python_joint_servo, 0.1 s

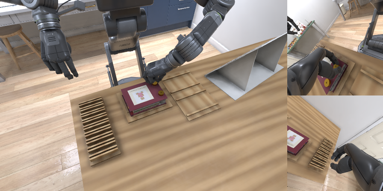R joints 95 75 -95 128 -121 67 -121, 421 -289 198, 0 0 -100, 100 1 0, 10, tips 15 34 124, 24 59 125, 7 59 125, -10 40 66, -22 39 60. L joints 69 25 -81 80 106 -69 -68, 429 18 60, -2 -1 -100, 43 90 -1, 12, tips 23 -33 123, 23 -55 122, 9 -65 125, -10 -42 56, -22 -42 51. Torso joints 324. Base. Camera 863 -176 556, -59 19 -79, 31 95 0
right.servo_j([1.657, 1.311, -1.654, 2.240, -2.115, 1.173, -2.105])
right.gripper.move(0.010)
right.move_thumb(0.015, 0.034, 0.124)
right.move_index(0.024, 0.059, 0.125)
right.move_middle(0.007, 0.059, 0.125)
right.move_ring(-0.010, 0.040, 0.066)
right.move_little(-0.022, 0.039, 0.060)
left.servo_j([1.205, 0.433, -1.422, 1.400, 1.843, -1.208, -1.194])
left.gripper.move(0.012)
left.move_thumb(0.023, -0.033, 0.123)
left.move_index(0.023, -0.055, 0.122)
left.move_middle(0.009, -0.065, 0.125)
left.move_ring(-0.010, -0.042, 0.056)
left.move_little(-0.022, -0.042, 0.051)
torso.move(0.324)
base.move(0.000, 0.000, 0.000)

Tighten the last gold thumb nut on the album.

right.servo_j([1.655, 1.311, -1.656, 2.237, -2.116, 1.170, -2.105])
right.move_thumb(0.016, 0.034, 0.125)
right.move_middle(0.007, 0.060, 0.125)
right.move_little(-0.021, 0.039, 0.059)
left.servo_j([1.199, 0.547, -1.465, 1.601, 1.644, -0.933, -0.693])
left.move_thumb(0.021, -0.034, 0.122)
left.move_index(0.023, -0.057, 0.122)
left.move_middle(0.008, -0.066, 0.125)
left.move_ring(-0.011, -0.042, 0.057)
left.move_little(-0.021, -0.041, 0.052)
